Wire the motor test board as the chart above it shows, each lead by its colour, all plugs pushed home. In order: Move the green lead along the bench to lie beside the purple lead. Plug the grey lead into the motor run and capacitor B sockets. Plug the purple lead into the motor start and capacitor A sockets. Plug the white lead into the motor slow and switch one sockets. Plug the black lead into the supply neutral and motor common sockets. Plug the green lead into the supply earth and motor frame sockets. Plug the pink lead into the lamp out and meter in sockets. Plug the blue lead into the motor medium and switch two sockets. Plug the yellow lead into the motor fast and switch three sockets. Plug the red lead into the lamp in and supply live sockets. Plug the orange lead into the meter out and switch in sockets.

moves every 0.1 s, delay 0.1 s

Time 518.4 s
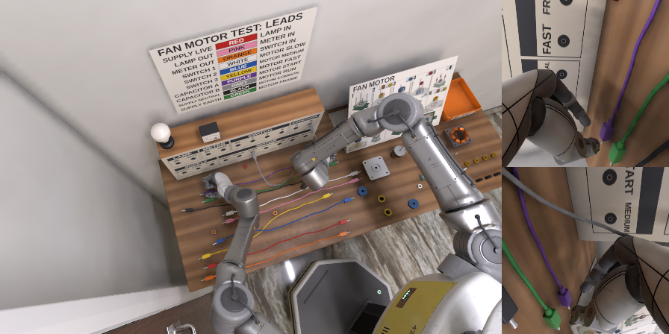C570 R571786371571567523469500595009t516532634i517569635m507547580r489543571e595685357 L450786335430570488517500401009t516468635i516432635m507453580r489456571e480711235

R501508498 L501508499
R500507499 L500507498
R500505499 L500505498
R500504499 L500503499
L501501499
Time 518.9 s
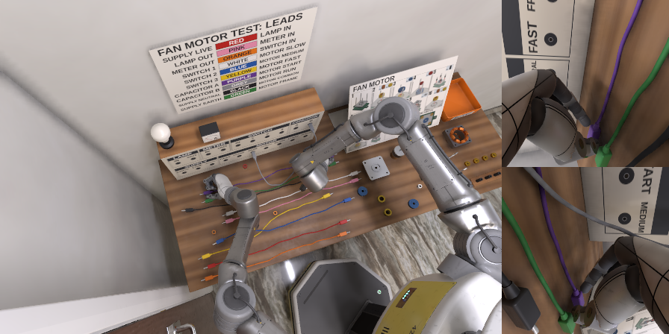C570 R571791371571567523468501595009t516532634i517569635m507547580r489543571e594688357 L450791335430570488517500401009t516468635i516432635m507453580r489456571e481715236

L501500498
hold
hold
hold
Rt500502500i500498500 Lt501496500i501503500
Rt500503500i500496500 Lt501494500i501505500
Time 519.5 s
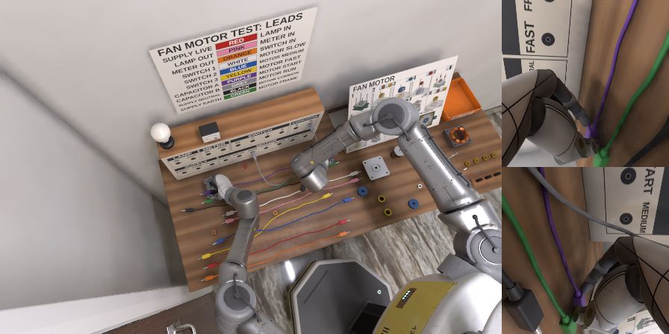C570 R571791371571567523468500595009t516532634i516569635m507547580r489543571e593689357 L450791335430570488517500401009t516467635i516432635m507453580r489456571e481716236

Lt501494500i500505500
Rt501503501i501495500 Lt501494500i500505500
Ri501494500 L500499499t500499500i500502500
Rt501504500i501493499 Lt501489496i502511496m500500499r500500499
Rt501505500i501492499 Lt502479491i504521491m500500496r500500497
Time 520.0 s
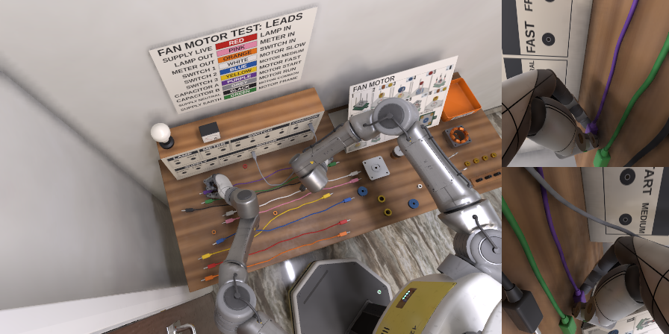C570 R571791371570567524468500595004t516536635i516567637m507547580r489543571e593689357 L450791335430570488517500401002t516462635i517436636m507453580r489456571e481715236

Rt501505500i501491499 Lt502481493i503518493
Rt500501500i501493499 Lt501487496i502512496m500500496r500500497
Rt501510496i502487495m499500499r500500499 Lt501487496m500500497r500500497
R502499498t502521492i504476490m500500497r500500497 L501498499t501487496m500500497r500500497
R501494498t503530486i506469484m500500496 L501497499500502500500t501487496m500500497r500500497
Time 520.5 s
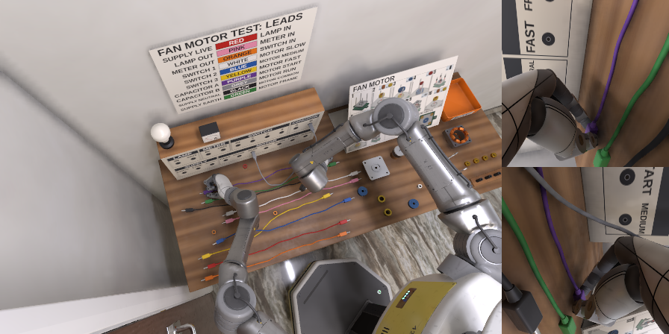C570 R571791371570567524468500595000t517539634i517563636m507547579r489543571e593689357 L450791335430570488517500401000t517461634i518437635m507453575r489456566e481715236

R500487498t503527488i506472487r500500497 L501495499499503501500t501487496m500500497r500499497
R498478497500499499500t502518493i504481492m500500497r500500497 L501493498499505501500t501487496m500500497r500499497e497493499
R496474496499497498500t501513496i502486495m500500497r500500497 L502491497499507501500t501487496m500500497r500499497e495490497
R496473493498494497500t501513496m500500497r500500497 L501489497499508501500t501485495i502514495m500500497r500499498
R495475491498490496500t501515495i501484494m500500497r500501497 L502487498498510501500t501487496i501512496m500499498
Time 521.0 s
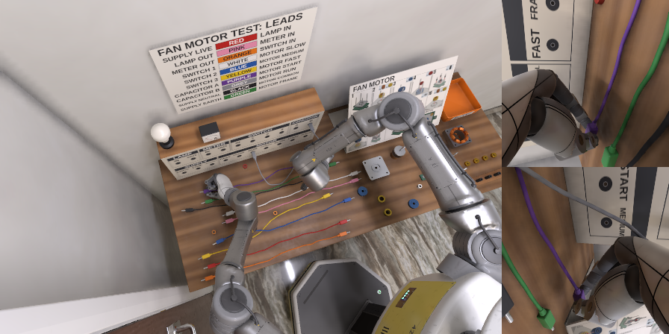C570 R570782370571566525465502594000t517539634i517563636m507547574r489543566e595683357 L451788335428569494508499400000t517461634i518437635m507453570r489455561e479712234

R494479490498487494500t502519493i503482493m500500497r500501497 L502486498498511502500t501487496m500499498r500499499
R494482489497485492500t502521492i504479492m500500497r500501497 L503486498498511502500t501487496
R494483488496484492500t503524491i505476490m500500497r500501498 L504486497498511501500t501487496
R494483488496484492500t503526489i505473488m500501498 L505484496498511501500t501487495
R495483488496484492500t503529487i506471486m500501498r500502499 L507484496498512502500t501486495i502514495
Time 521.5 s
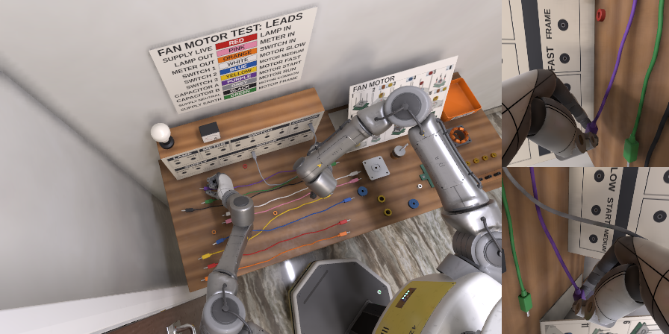C570 R566772366570560539444512582000t517539634i517562636m507547570r489545561e594672355 L452782335425566505489495401000t517461634i517437635m507452568r489454560e475705229

R495483488496484493500t504529487 L509484495497512502500t501486495
R495483488496484493500t503529487i506470485m500501499 L511483495497511501500t501487496i502513495
R495482489497484492500t503528488 L512483494498511501500t501485495i503516494e495482494
R495483489497484492500t503529487 L512483494498511502500t501481493i503518492e496481494
R495483489496484493500t503529487 L512484494497511501500t502478492i504521491
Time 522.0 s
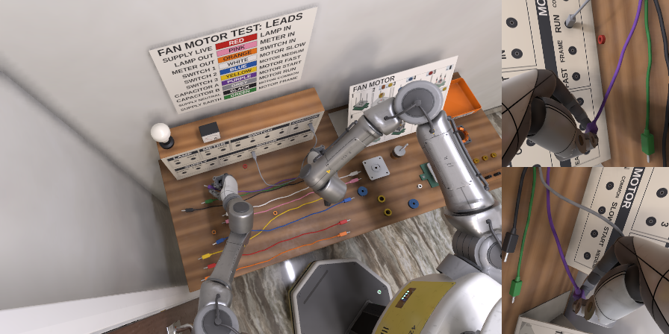C570 R563762360562553558423528557000t517540634i517562636m507549568r489547560e595662353 L458772333426564520466490407000t517461634i517437635m507452568r489454560e471695224

R493484490496484493500t503529487 L512483494497511501500t502475490i504523490
R491486492496484492500t503529487 L513483495498512502500t502477491i504522491
R489487495496484492500t503529487 L513483495498512501500t502476490i501523489
R486489498496484493500t503529487 L512483495497511501500t503474489i498526487
R485490499496484493500t503529487 L512484495497511502500t504473488i499527486
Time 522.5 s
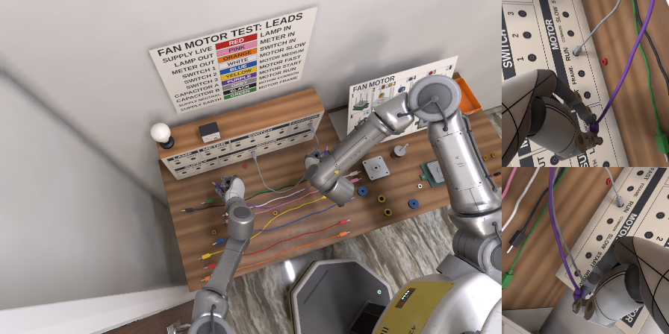C570 R557754357549549571415544529000t517540634i517562636m507549568r489547560e598653350 L465763331430563533447484417000t517460634i524438635m507452568r489454560e469685219

R485490499496484493500t503529487 L513484496498512502500t504473488
R484490500496484493500t503529487e504489498 L513485498498511501500t504475489i503524489
R484490500496484493500t503529487 L515487499497511501500t504472488i505526488
R485490500496484493500t503529487 L515488502497512502500t504474489i505524489
R485493501496484493500t503529487 L516489504498512502500t503481493i503518493m500499500
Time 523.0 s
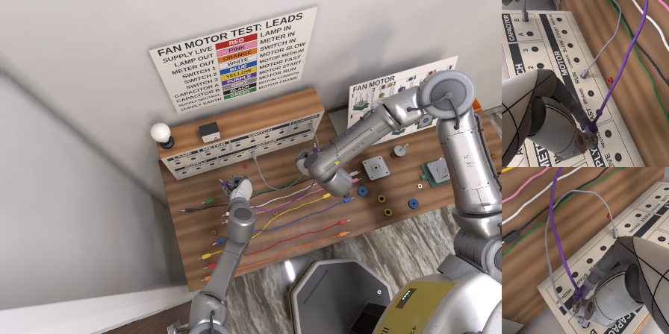C570 R547749358533549581418557499000t517540634i517562636m507549568r489547560e601647349 L472755330436562545431478431000t517461634i517438635m507452568r489454560e469675217

R486498501496485493500t503529487e489482484 L516489506498511501500t503480493
R488505504497488495500t503529487e472472469 L517491506497511501500t502487496i502512496
R490515506498492497500t503529487e470487476 L516491506497511501500i502512496
R492527509499496498500t503529487e475511493 L515491506498511502500
R495538512499498499500t503529487e478528505 L516491508498512502500
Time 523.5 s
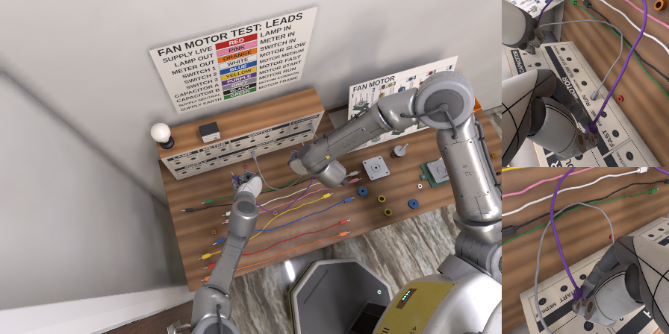C570 R540752360520551584426564479000t517540634i517562636m507549568r489547560e594638340 L480751334444562555419474447001t517461634i517437635m507451567r489454560e473667221

R497542514t503529487 L517492508497512501500
R498540513t503529487 L516492507497510502500
R497534512t503529487 L514492505498509502500
R497526511t503529487 L512492504499508501500
R497518509t503529487 L509494502499506500500
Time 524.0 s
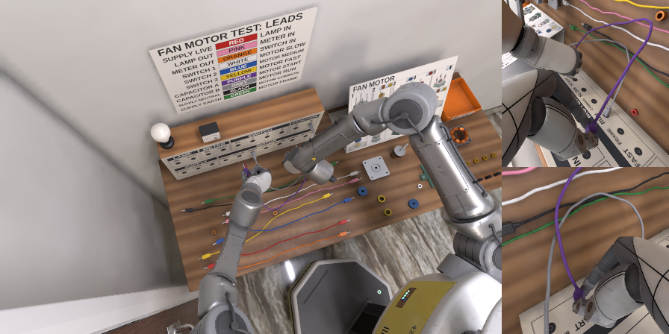C570 R537774368520551584427565477000t517540634i517562636m507549568r489547560e584654344 L490747338454563563411468467001t517461634i517437635m507451567r489454560e478660226

R498510507t503529487 L506496501499504500500
R499504505t503529487 L504498501
R500501502t503529487
Rt503529487
Rt503529487
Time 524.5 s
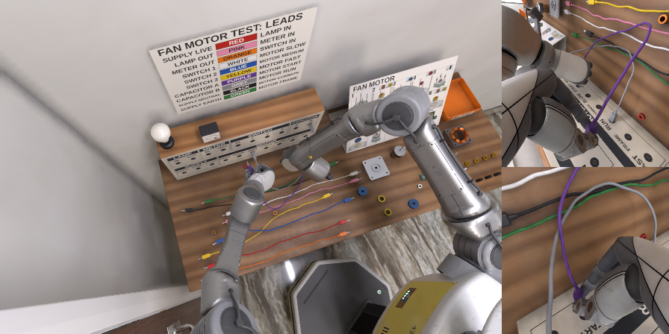C570 R536779372519551584427565477000t517540634i517562636m507549568r489547560e583659345 L492746340457563565410468472001t517461634i517437635m507451567r489454560e479658228

Rt503529487
R500499500t503529487
R499499502t503529487
R498499504t503529487
R498498504t503529487
R499498504t503529487
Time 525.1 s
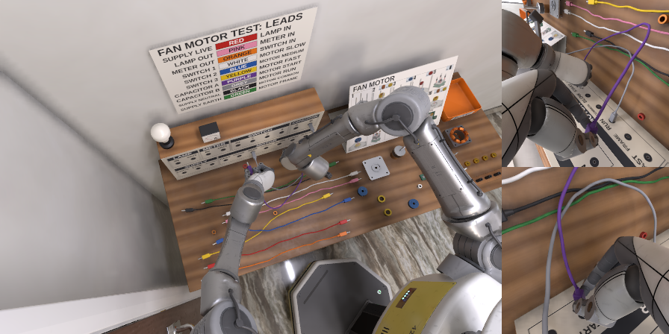C570 R535779373519551584427565477000t517540634i517562636m507549568r489547560e583660346 L492746339457563565410468472001t517461634i517437635m507451567r489454560e479658228

R499499504t503529487
R500499503t503529487
R500499501t503529488
Rt503529488
Rt503529487
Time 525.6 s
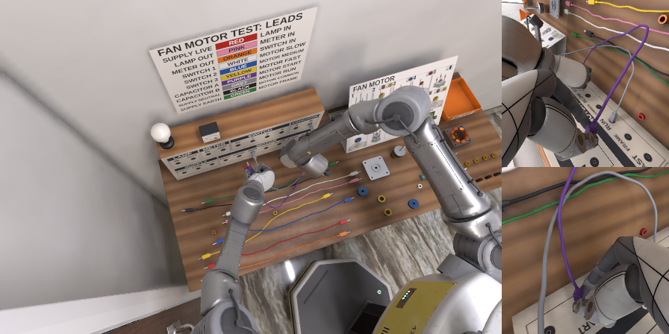C570 R534778375519551584427565477000t517539634i517562636m507549568r489547560e584660346 L492745339457563565410468472001t517461634i517437635m507451567r489454560e479658228

Rt503529487
R500499501t503529488i506470486
R499499504t503528488i506471486e496502498
R498499507t503528488e494501496
R497499508t503528488e492502495
R498500508t503528488e492501495 L500499499
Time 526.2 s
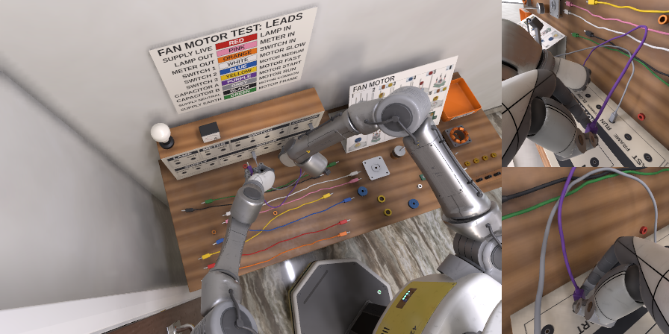C570 R534778377519551584427565477000t517539634i517562636m507549568r489547560e583659345 L492745339457563565410468472001t517461634i517437635m507451567r489454560e479658228

R498500509t503528488e493501495
R498500508t503528488e495502497
Rt503528488
R499500505t503528488i505472487
Rt503528488
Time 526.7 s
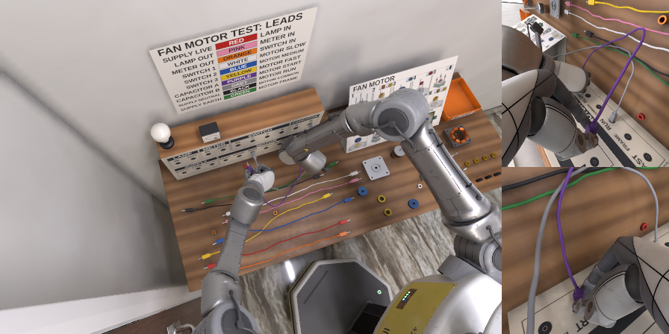C570 R533778378519551584427565477000t517539634i517562636m507549568r489547560e580658343 L492745339457563565410468472001t517461634i517437635m507451567r489454560e479658228

Rt503528488
Rt502523491i503477490
R499500503t501509497i501491497
R500500502t500499500i499500500
R500500501i499501500
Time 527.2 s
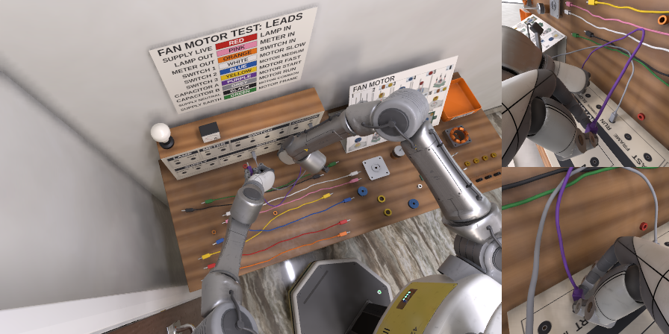C570 R533778378519551584427565477000t517539634i520562636m507549568r489547560e580658343 L492745339457563565410468472001t517461634i517437635m507451567r489454560e479658228

R501499499i499501500
R501497493t500501500i499501500
R501495489t500499500i499503500
R502490482t499496499i499506499m500500502r500499503
R504484477m500498507r500498506
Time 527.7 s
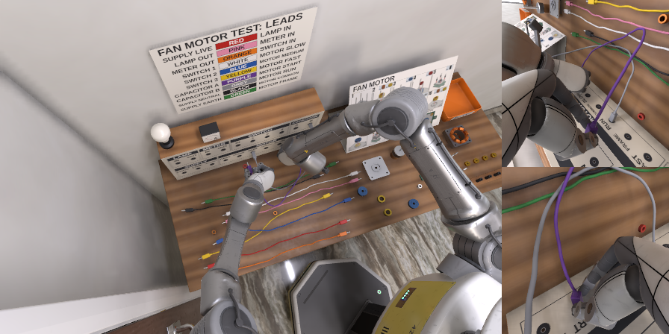C570 R533777377519551584427564477004t516536635i518564636m507549568r489547560e580657342 L492746340457563565410468472001t517461634i517437635m507451567r489454560e479658228

R506476473t500498500i499503500m500499505r500497507
R509468472500501500500m499499507r500498507
R514463471m499500506
R517460471m500500506r500500503
R521464470m500500502 Lt501487496
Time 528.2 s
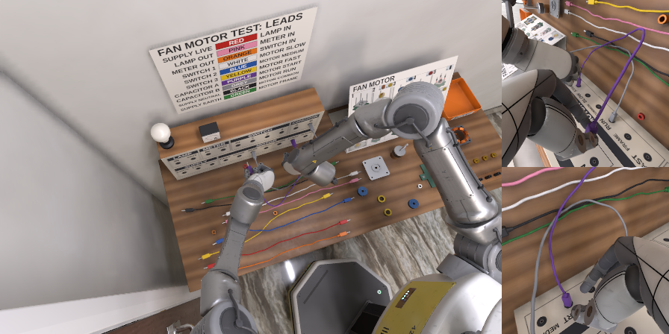C570 R536766364519552584427564477009t516533634i517569636m507547575r489543569e583644337 L492745339457563565410468472001t517461634i517437635m507451567r489454560e479658228

R525470467m500500502 L501499499
R529477463m500500501 L505499501
R532483461 L512500504
R534486460 L523500509
R534486460 L533499514
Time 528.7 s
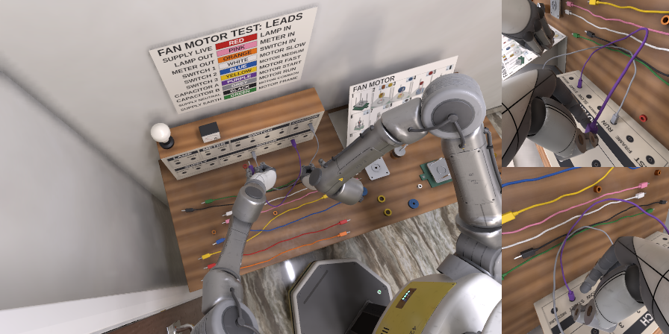C570 R550749344518552584427564477009t516533634i517569636m507547580r489543571e591629331 L494746340457563565410468472001t517461634i517437635m507451567r489454560e480658229

R533487463e497487483 L543499519
R529489467 L548500521
R522492474 L549500521t501486495i502514495
R514495483 L549500521t502483494i503517494
R507497491 L548501521t502480492i503520492
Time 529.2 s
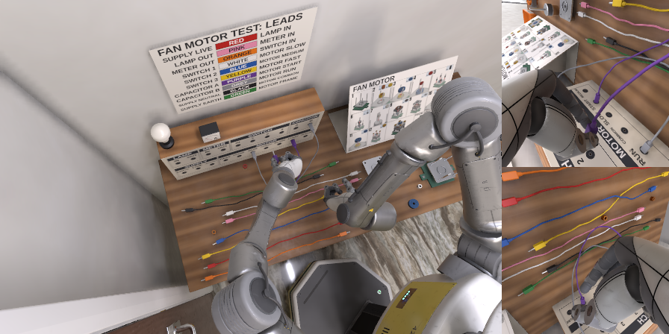C570 R565742325518551584427564477009t516533634i517569636m507547580r489543571e591622323 L517746350457563564410468472001t517461634i517437635m507451567r489454560e492657244

L546500522500501501500t502477491i504522490
L536503523t503475489i505525488
L524505525t503472488i505527487
L510508525t503472488
L499509523t503472488i505527487
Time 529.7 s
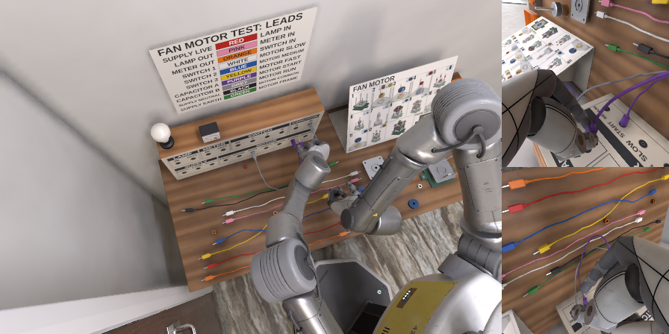C570 R567742323519552584427564477009t516533634i517569636m507547580r489543571e590621322 L539748363457563564410467473000t517461634i517438635m507451567r489454560e510658258

L494508517t503472488
L495504511t503472488
L498501505t503474489i504525488
L500499500501500500500t502482493i503517493
Lt501488496i501512496
